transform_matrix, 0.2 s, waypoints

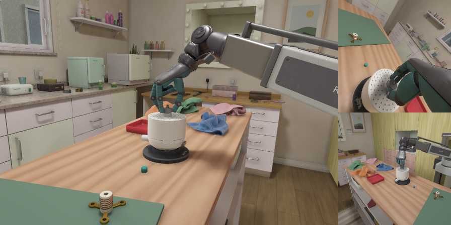R 642 -188 148, 1 -1 -100, 82 57 0, 24, tips 18 27 122, 25 65 123, 6 67 122, -8 28 65, -17 31 56. Base. Camera 368 434 284, 39 -90 -22, -92 -40 3
matrix: -0.570 0.822 0.008 0.642 0.822 0.570 -0.010 -0.188 -0.012 0.001 -1.000 0.148; gripper: 0.024; thumb: 0.018 0.027 0.122; index: 0.025 0.065 0.123; middle: 0.006 0.067 0.122; ring: -0.008 0.028 0.065; little: -0.017 0.031 0.056
base: 0.000 0.000 0.000

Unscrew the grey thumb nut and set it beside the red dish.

matrix: -0.569 0.822 0.006 0.643 0.822 0.569 -0.009 -0.189 -0.011 0.000 -1.000 0.147; gripper: 0.035; thumb: 0.015 0.021 0.121; index: 0.024 0.073 0.122; middle: 0.006 0.073 0.123; ring: -0.008 0.029 0.069; little: -0.017 0.031 0.061
